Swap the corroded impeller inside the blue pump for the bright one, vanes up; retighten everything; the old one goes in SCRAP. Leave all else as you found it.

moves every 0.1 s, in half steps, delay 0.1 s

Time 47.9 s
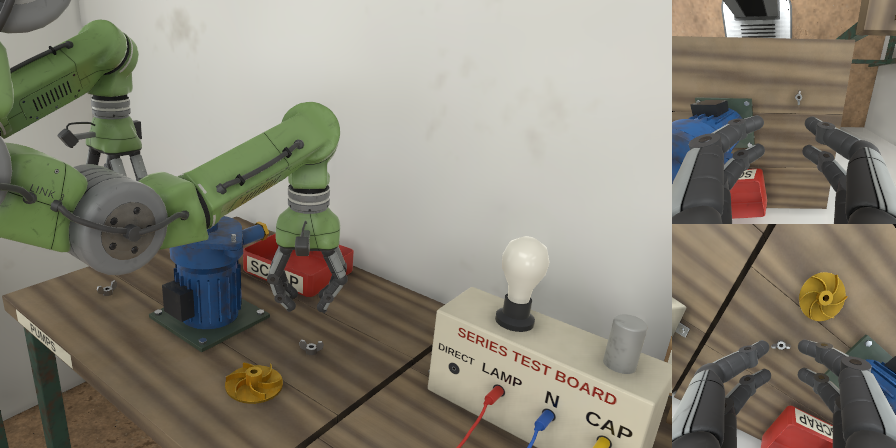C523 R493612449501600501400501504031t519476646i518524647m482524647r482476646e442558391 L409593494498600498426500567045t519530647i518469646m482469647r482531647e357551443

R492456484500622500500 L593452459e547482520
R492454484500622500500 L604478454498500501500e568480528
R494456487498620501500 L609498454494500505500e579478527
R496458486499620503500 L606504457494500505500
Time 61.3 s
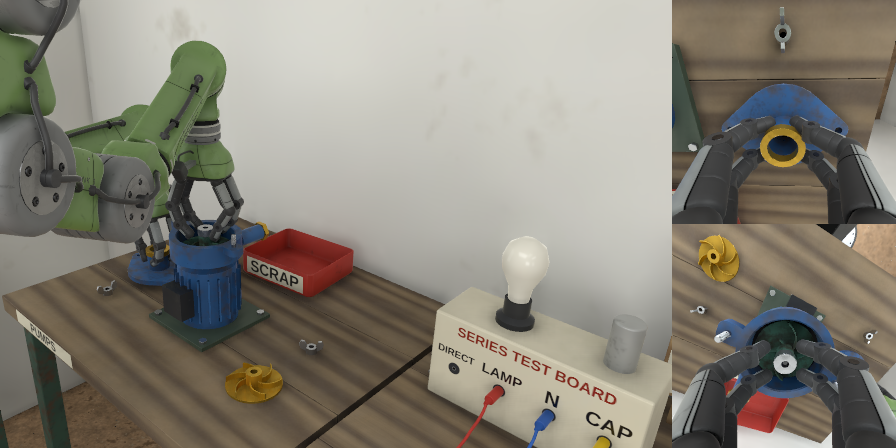C523 R449598478500600499403500523028t519478646i518522646m482522646r482478646e435558406 L416631517503600499428503569014t520513645i518483645m482481646r482518646e367566457

R498500496500626500500t500501502i500500502m500499502r500501502 Li505547464m505549463r505451462
R499498498502626499500t500500502i500502503m500501503r500499503e502504504 Li505547464m505549463r505451462
R499498498502626499500t500504500i500497501m500497501r500503501e500498500 Li505547463m505549462r505451462e501508502
R499498498501626502500t500505500m500495500r500505500e502494499 Li505548463m505549462r505451462
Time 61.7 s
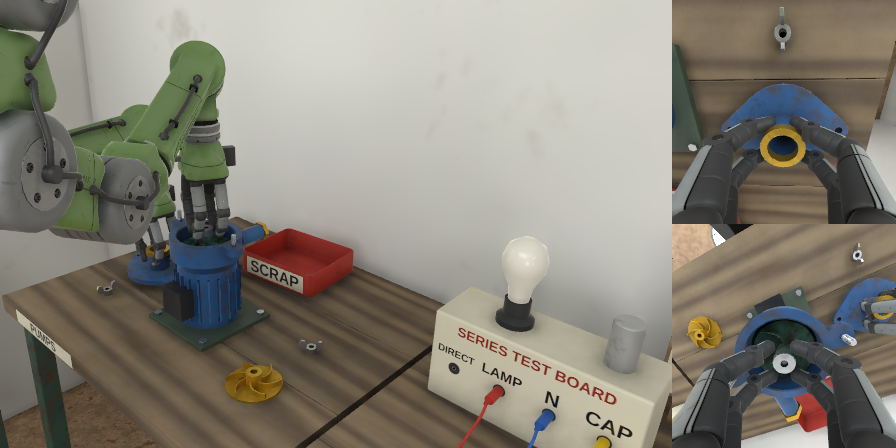C523 R449598478500600500456500590016t519483647i518515646m482515646r482484646e435558406 L416631517503600499428503569014t520513645i518483645m482481646r482518646e367565457

R500500496500628500500t500505500i500495500m500495500r500505500 Li505547463m505549462r505451462
R499498498500628500500t500504500i500495500m500495500r500505500e501508502 Li505547463m505549462r505451462
R499500498500618500500t500505500i500495500m500495500r500505500 Li505547463m505549462r505451462
R499498498502576499500t500505500i500495500m500495500r500505500 Li505547463m505549462r505451462
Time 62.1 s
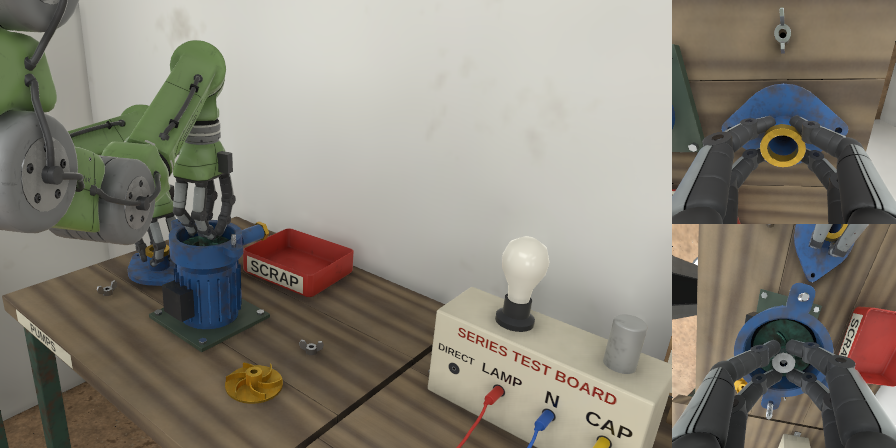C523 R449597478500600500543500590005t519489646i518510647m482510647r482490647e435559406 L416631517503600499428503569014t520513645i518483645m482481646r482518646e367566457

R499498498502532499500t500505500i500496500r500504500 Li505547463m505549462r505451462
Rt500510496i500485493m500485493r500515493 Li505547463m505549462r505451462
Rt500522488i500469481m500468480r500531481 Li506547463m505549462r505451462
Rt500528482i500461471m500460471r500539471 L499492498500500500500i506547463m506549462r505451462
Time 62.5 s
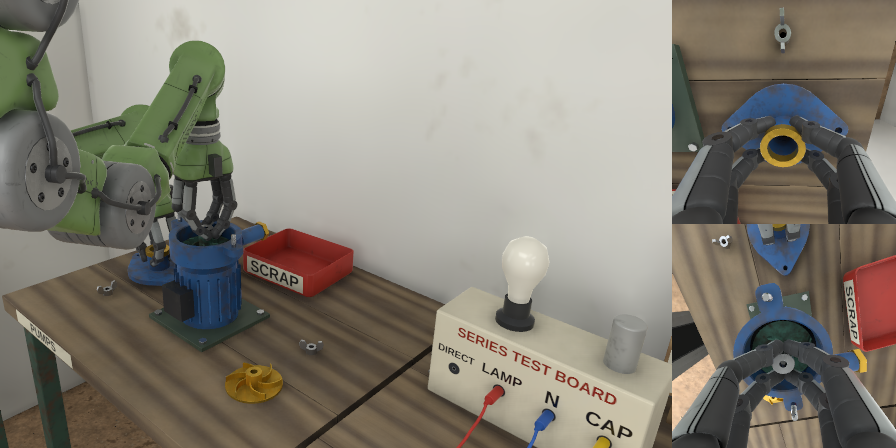C523 R449598478500600500578500562000t519494647i518506647m482506647r482494647e435560406 L416631517503600499428503569014t520513645i518483645m482481646r482518646e367566457

Ri500462472m500462472r500538472 Li506547463m506549462r506451462
Rt499526483 Li506547463m506549462r506451462
R498498496500500500500 Li506547463m506549462r506451462
L499492498500500500500i506547463m506549462r506451462
Li506547463m506549462r506451462
Rt500525483i500463472m500464472 Li506547463m506549462r506451462
Rt500524483i500464472r500537472 Li506547463m506549462r506451462
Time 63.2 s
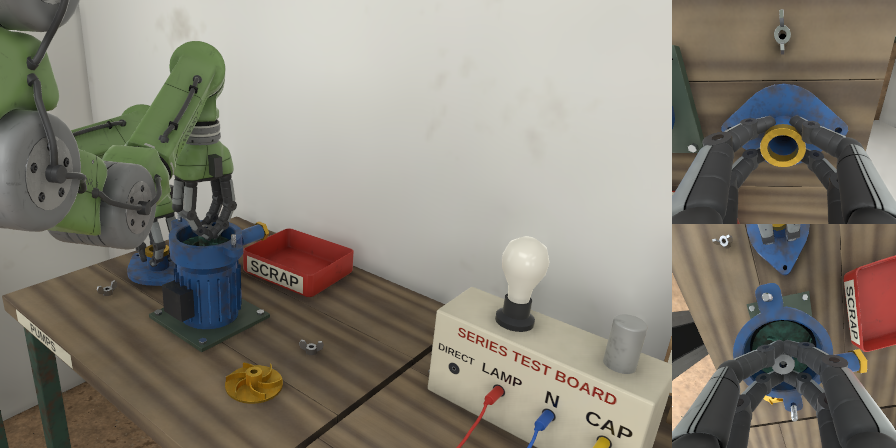C523 R449598479500600500578500562000t519495646i518505646m482504646r482495646e435560406 L416630517502600499428502569014t520513645i518483645m482481645r482518646e367566457

Rm500465472r500536472 Li504547464m504548463r504452463
R498498496500468500500i500464473m500465473 L499500498t498486493i503526487m503527487r503473487
R498496496500420500500m500464473r500536473 L501502497t500501500i500501500m500501500r500499500
R498496496500386500500 L499504498i500499500m500499500r500501500
R499498498500376500500t499528481i500460468m500460468r500540468 L499504498t500501500i500499500m500499500r500501500
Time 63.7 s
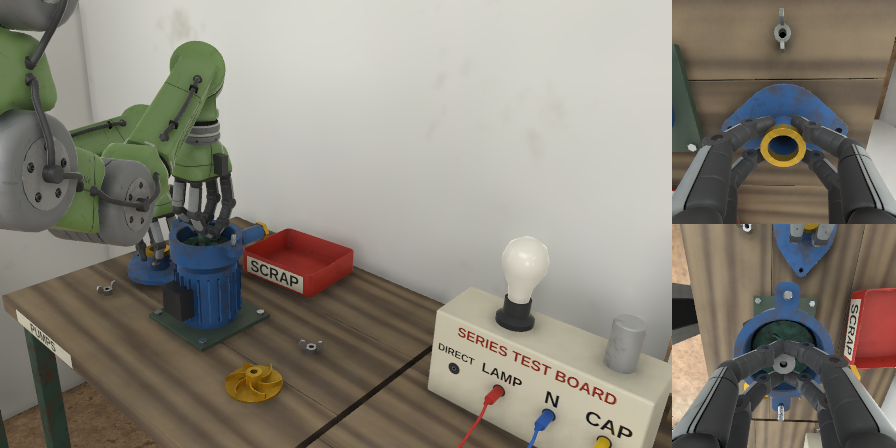C523 R449598478500600500561500580000t519495645i518505646m482504646r482495646e435559406 L416630517503600499428503569016t520514645i518482645m482480646r482519646e367566457

R501498497500374500500t499529479i500458463m500457462r500544462 Lt499501500i500499500m500499500r500501500
R501498497500374500500t499531476i500454457m500455457r500546457 Lt499503500i500498500m500499500r500502500
R499498498500374500500t499532476m500454458r500546458e499472494 Lt499512501i500490501m500492500r500509500e501502502
R499498498500374500500 Lt499517501i500486501m500488500r500512500
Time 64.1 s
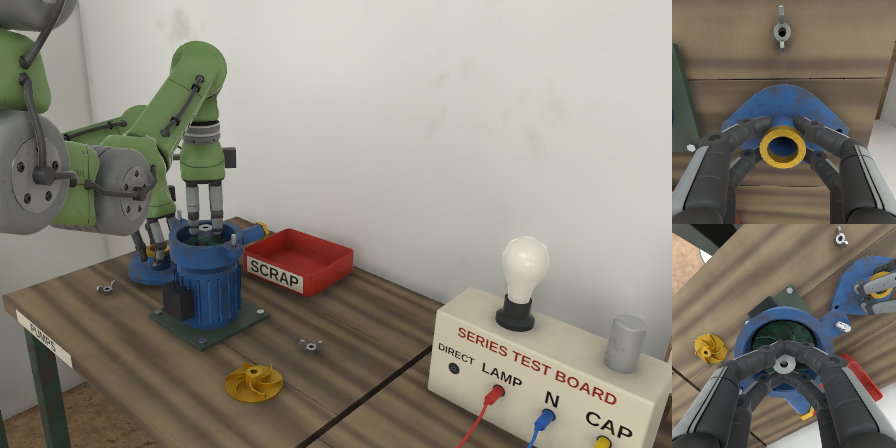C523 R449598478500600500477500597000t519497644i518504646m482503645r482496645e435555405 L416631518503600499428503569021t520517645i518480646m482477646r482522646e367566457

R501498497500372500500i500453457 Lt499513501i500489500m500489500r500509500
R500498496500374500500 Lt499505500i500496500m500497500r500503500
R501498497500374500500 Lm500501500
R499498498500374500500t499529478i500452455 Lt500499500
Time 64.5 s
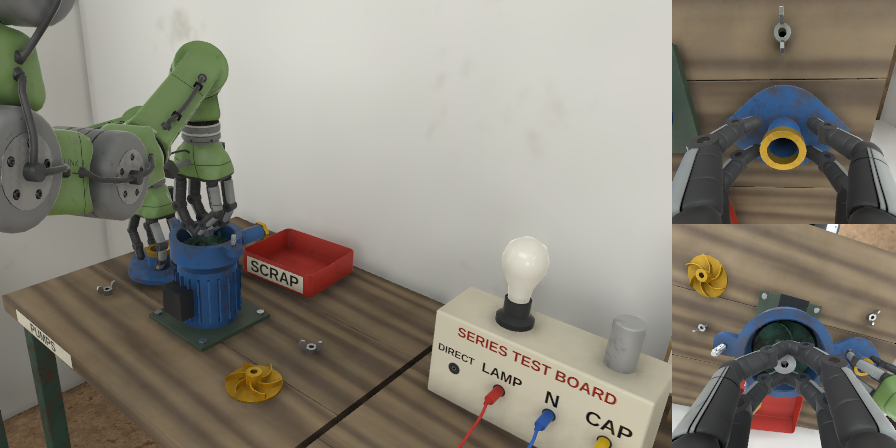C523 R449598478500600500410500543000t519500643i518505647m482502645r482496645e435550404 L416631517503600499428503569049t519532646i518468646m482467646r482532646e367566457

R498496496500372500500 Li500501500
R498496496502374499500
R498498496502374499500e499496498
R498498496500374500500 L498498496502500499500
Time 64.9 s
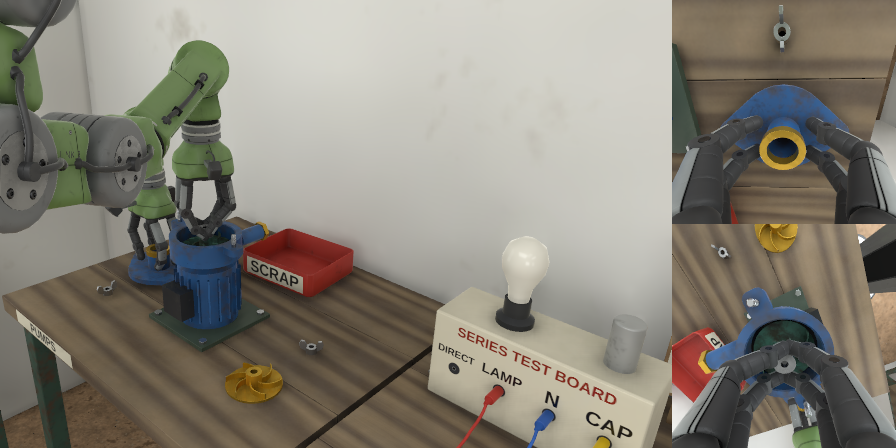C523 R449597478500600500415500447000t519500643i518506647m482502645r482496645e434546403 L416631518503600499428503569047t519531646i518469646m482468646r482531646e367566457

R498498496500374500500e502498504
R500498496500372500500e501500502
R500498496500372500500i500450453 L501484497
R501498497500374500500e501500502 L501460497
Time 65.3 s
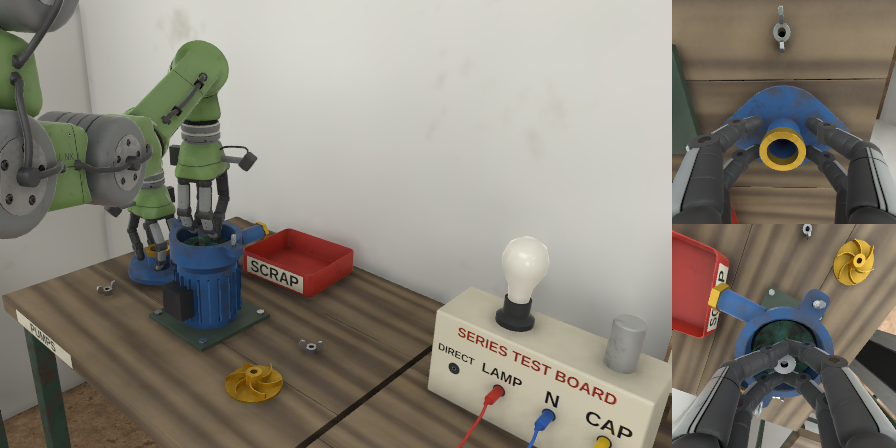C523 R449597478500600500477500403000t519500643i518507648m482503645r482496645e434546403 L416631517503600499428503569047t519531646i518469646m482468646r482531646e367567457

R500498496500374500500e501506502 L499432498500506500500t500495500i500505500m500505500r500495500
R500498496500374500500 L496410502500514500500
R501498497502372499500e500500500 L494396505501524502500t500495500i500505500m500505500r500495500e503476507
R501498497502374499500 L490392507501534502500t500499500i500502500m500502500r500498500
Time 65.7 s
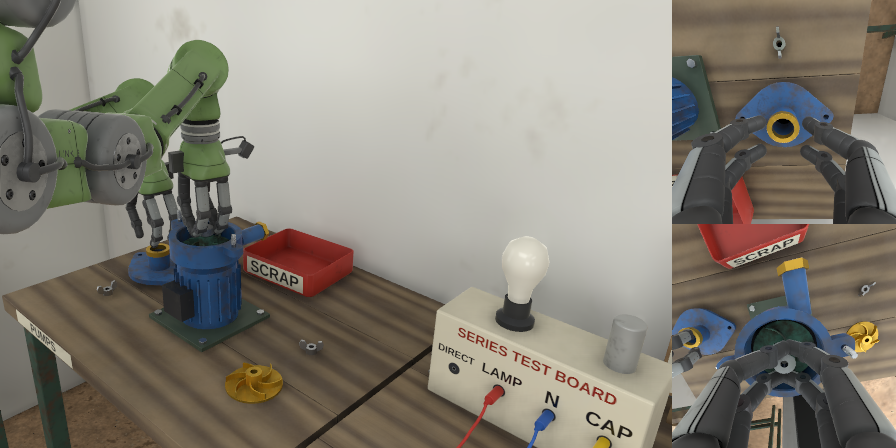C523 R449597478500600499569500428000t519500643i518507648m482502645r482496646e434546403 L416617518503600500432502573038t519527646i518473646m482472646r482527646e367563457

R501498497500372500500t499524483i500455461m500459465r500542465 L489392510500540504500t500490497i500514496m500514496r500486496
R501498497500374500500t499508494i500474482m500479485r500522485e502502504 L489396510500540504500t500499500i500502500m500502500r500499500
R501498497500436500500t499489502i500501496m500505498r500497498 L491412509502534504500t500493499i500510498m500510498r500491498
R501498497500532500500t499484504i500510499m500514501r500488501 L494432505501524502500t500504502i500495502m500495502r500505502
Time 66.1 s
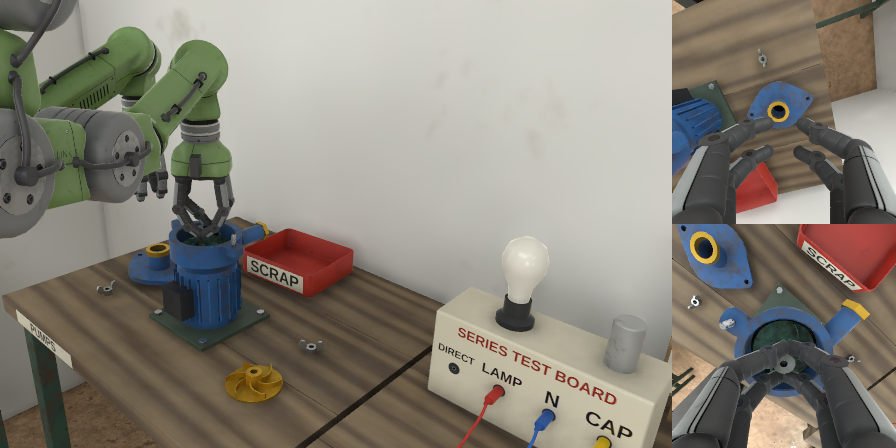C523 R449597478500600500600500506000t519498643i518507647m482504645r482494646e434545403 L413595520501600500454500589026t519522645i518480645m482480645r482520645e369556460

R498498496500600500500 L496458502499514503500t500503501
R497498497500622500500t500490503 Le497464499
R499498498500626500500t500496501 L497496497500502500500e497476499
R500498500502626499500t500499500 Le496480495
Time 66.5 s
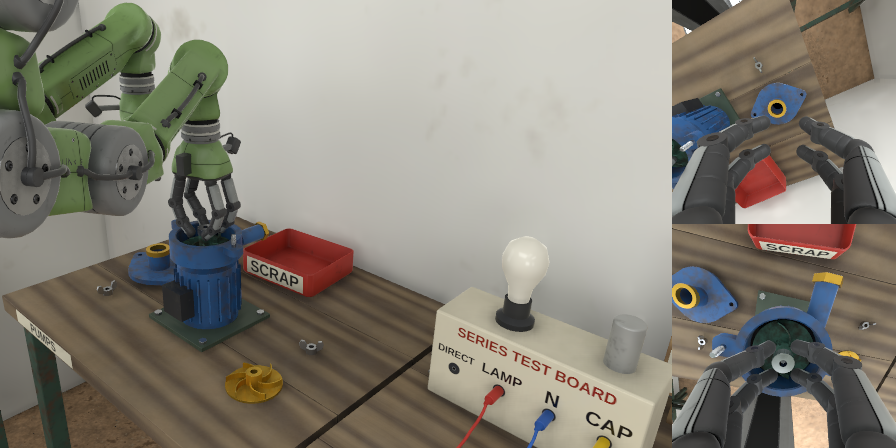C523 R449597478500600500588500453016t518484647i518516646m482516646r482484647e435549404 L413588521500600500462500592031t519524647i518477646m482477646r482523646e369550462

R499500498502626499500 L499498498
R498500496500628500500
R499496498500626500500
R501500497500626500500
